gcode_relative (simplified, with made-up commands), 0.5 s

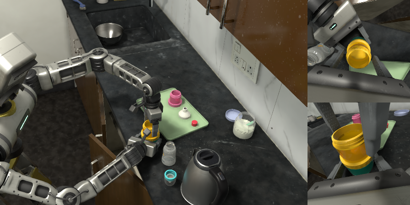R 539 219 24, 23 89 -39, 97 -25 0, 78. L 540 223 91, 0 0 -100, -44 90 0, 85. Base. Camera 638 -936 1207, -6 76 -65, 99 11 4

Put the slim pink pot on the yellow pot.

T1 G91 G1 X0.0 Y0.0 Z0.0 A0.0 B0.0 C0.0 S69.0
T2 G91 G1 X17.0 Y55.1 Z22.3 A-5.9 B-7.7 C51.3 S84.5
